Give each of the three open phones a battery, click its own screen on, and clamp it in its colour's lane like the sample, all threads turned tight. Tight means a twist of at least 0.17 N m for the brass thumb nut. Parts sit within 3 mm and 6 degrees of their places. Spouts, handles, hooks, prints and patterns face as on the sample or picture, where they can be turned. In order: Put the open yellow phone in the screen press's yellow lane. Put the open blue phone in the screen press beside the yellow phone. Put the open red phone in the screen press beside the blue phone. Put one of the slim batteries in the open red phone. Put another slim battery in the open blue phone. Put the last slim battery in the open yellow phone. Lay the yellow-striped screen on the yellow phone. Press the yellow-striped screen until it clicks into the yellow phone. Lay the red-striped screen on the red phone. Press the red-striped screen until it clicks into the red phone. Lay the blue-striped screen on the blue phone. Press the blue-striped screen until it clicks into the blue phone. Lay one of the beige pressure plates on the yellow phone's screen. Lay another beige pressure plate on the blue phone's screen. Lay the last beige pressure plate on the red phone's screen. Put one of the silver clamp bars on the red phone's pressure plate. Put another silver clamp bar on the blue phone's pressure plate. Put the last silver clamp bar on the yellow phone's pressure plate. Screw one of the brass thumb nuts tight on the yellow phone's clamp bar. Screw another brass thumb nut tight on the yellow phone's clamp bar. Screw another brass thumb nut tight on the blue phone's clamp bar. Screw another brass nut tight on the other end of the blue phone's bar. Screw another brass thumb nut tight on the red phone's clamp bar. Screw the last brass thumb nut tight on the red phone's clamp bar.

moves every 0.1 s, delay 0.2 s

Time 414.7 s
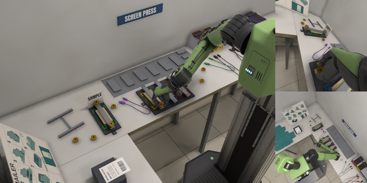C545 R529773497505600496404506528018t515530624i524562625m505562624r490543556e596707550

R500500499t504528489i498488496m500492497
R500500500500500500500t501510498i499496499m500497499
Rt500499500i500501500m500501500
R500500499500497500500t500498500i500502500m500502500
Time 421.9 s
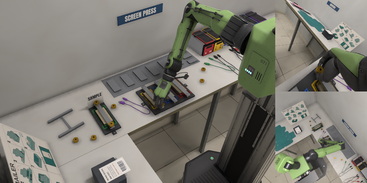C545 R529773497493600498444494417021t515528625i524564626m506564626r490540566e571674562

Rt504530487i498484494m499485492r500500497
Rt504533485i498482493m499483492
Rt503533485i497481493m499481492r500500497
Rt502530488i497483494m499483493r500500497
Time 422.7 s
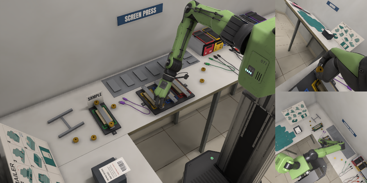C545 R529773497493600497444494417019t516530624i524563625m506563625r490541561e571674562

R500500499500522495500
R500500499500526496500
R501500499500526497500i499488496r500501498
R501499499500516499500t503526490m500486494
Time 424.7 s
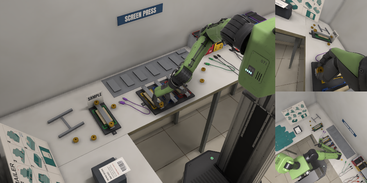C545 R529773496503600499400503505018t514529624i523561625m505563625r490543556e594702554

R500500501499514498500t502510498i499497499m500495499
Rt502499500i500501500m500501500
R501500502t502498500i500503500m500502500
Rt502498500i500504500m500503500
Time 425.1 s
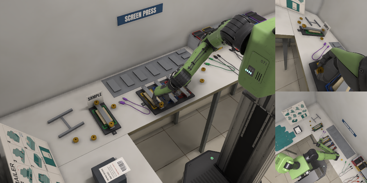C545 R529773496506600495406507534019t511528624i524560625m505563625r490543556e596709548

Rt501497500i500504500m500504500
R501500501t501494500i500507500m501506500r500499504
Rt501496500i500508500r500499505
Rt501498500i500505500r500499505
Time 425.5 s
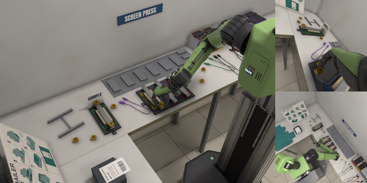C545 R529773497506600495406507534025t513525624i524565625m505566625r490543556e596709548

R500500499500499500500r500499505
R500499498501495501500m501501500r500499505
R500498498501490501500r500499504
R499497498501488502500
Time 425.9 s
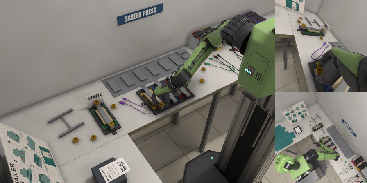C545 R529773497506600495406507534035t514522624i524572625m506571625r490541562e596709548

R499496498501488502500
R499492497501487502500
R499490498501487503500
R500492501501488502500
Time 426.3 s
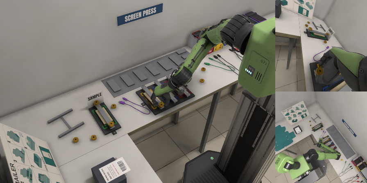C545 R529772496504600498401504516035t514522624i524572625m507571625r490540566e594705552

R503497504501488500500
R503501503501486500500
R502505501500485500500
R500509500500484501500
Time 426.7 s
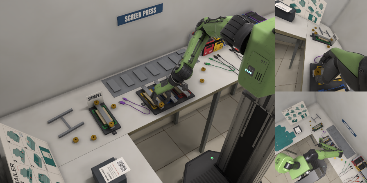C545 R529769497502600500400502496035t514522624i524572625m507571625r490540566e589695558

R500512499500485501500
R500507498499489502500
R500502495499494502500
R499499493
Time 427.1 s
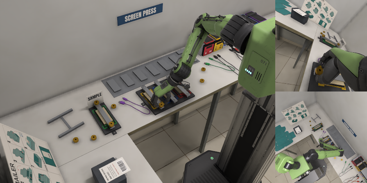C545 R529773497501600501403501475035t514522624i524572625m507571625r490540566e587690560

R498499491499500502500
R494499489499501503500
R490499488499502504500
R482499490499502505500t501501500
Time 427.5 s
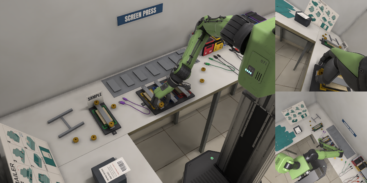C545 R528773493498600499404497470035t514522624i524572625m507571625r490540566e589693559

R476499495500501505500t500504500i500500501
R478500510500498503500t499504500
R485500522499494500500
R500501524501492496500t497500500
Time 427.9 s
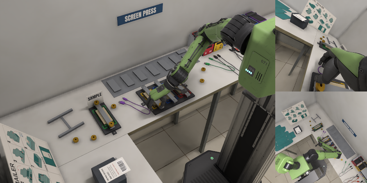C545 R520772490491600499404491472035t517522625i524572625m507571625r490540566e591701554

R515502518503492494500
R523501505503493495500t500499500
R525499493502493497500t500499500
R520497488500490499500
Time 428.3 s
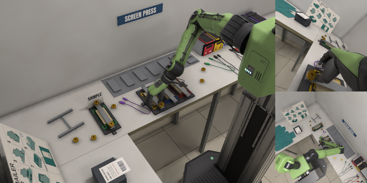C545 R521773499496600499407496463033t515523625i524572626m507571625r490540566e579685561

R514494489500487500500t502500500
R506491493501487500500
R501490496503488499500
R498493503506487498500
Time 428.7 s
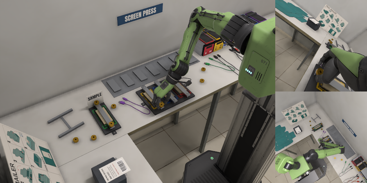C545 R530771495498600501415499447034t515522625i524572626m507571625r490540566e579682562

R498498508507486497500
R498502506503486497500
R499504503498487498500
R501505501496489501500
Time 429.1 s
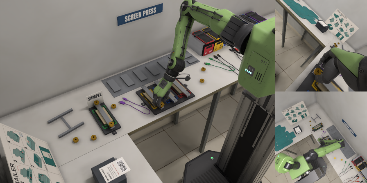C545 R529769496500600508426505433034t515522625i524572626m507571625r490540566e565670561

R501506501495491504500
R501507501494493505500
R501507501495494504500
R501504501497496503500
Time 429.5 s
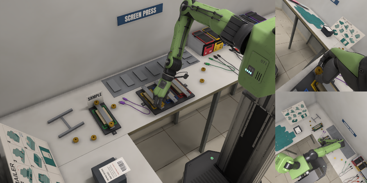C545 R529772497497600502440500420034t515522625i524572626m507571625r490540566e565669561

hold
hold
Rt500505500i500494500m500496501
Rt500512500i500488500m500489501
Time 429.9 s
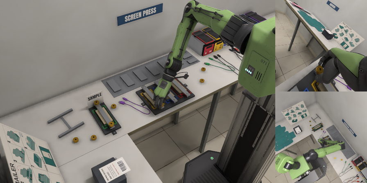C545 R529773497493600498444494417034t515522625i524572626m507571625r490540566e570673562

Rt500509500i500493500m500491500
Rt501510498i499494498m500496498r500500499
Rt502519493i498490496m499493495r500500497
Rt503530487i497485494m499488493
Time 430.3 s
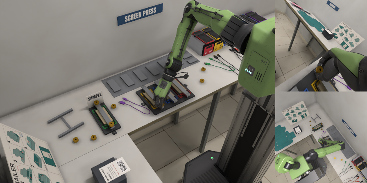C545 R529773497493600498444494417021t515529625i524565626m507564626r490540566e570673562

Rt503530487i498483494m499487494r500500497
Rt504531487i497481493m499486494r500500497
R500499499500501500500m499485494
R500499499500508498500t505531486i497480493r500500497
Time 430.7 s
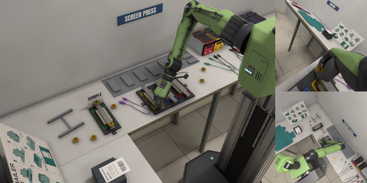C545 R529773497493600498444495417018t514532624i524565625m506564624r490540562e570673562

R500500499500515496500t505532485r500501497
R500500498500518496500t506533485i497480493
R500500498500518497500i496481493r500501498
R500500498500518499500t510534484r500501498
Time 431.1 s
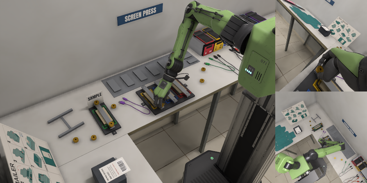C545 R530773497497600498432497427017t512532624i525563625m505564624r490541559e572675562

R500499499500518499500
R500499499500519499500
R500500499501519500500t514534484m500484493r500501499
R500499498501518500500
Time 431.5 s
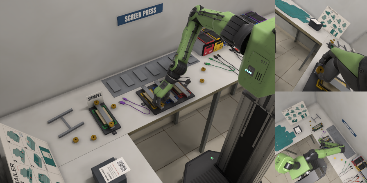C545 R530773497499600499415499448016t508532623i525562625m505564625r490542557e578680562

R500499498500518499500t517534484
R499499498500519499500
R499499498500519499500
R499499498500518498500t519534484i495482493m501487494
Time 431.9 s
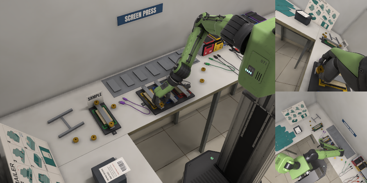C545 R530774497501600500404500474015t507532623i526562625m505562624r490543556e586689560

R498499499500519498500
R498500500500519498500
R498500500499519498500
R497500501499519498500
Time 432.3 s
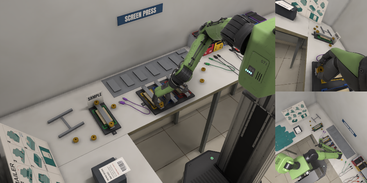C545 R530773496503600499400503498016t512531624i525561625m505564625r490543556e593699555

R497500501499517498500
R498500501499511499500
R498500501500505499500t516535483i496484493
hold
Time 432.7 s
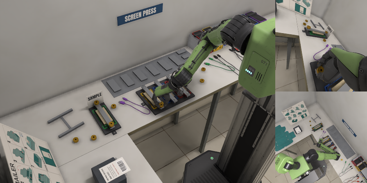C545 R529773496505600496403506525017t511530624i525560625m506564625r490543556e596707550

hold
R499500502t514528489i496489495m500488495
R499500502500500500500t505510498i498496499m500496499
Rt500499500i500501500m500501500
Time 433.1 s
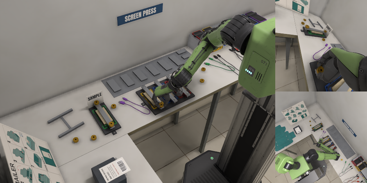C545 R529773496506600496404506527017t511530624i526560624m506564625r490543556e596708549

R499500502501498500500t500498500i500502500m500502500
R500500502502487501500t500498500i500503500m500503500
R501500501502474503500t500497499i500503500m500505500
R501500501501468504500t502493499i500508500m500507500r500498504
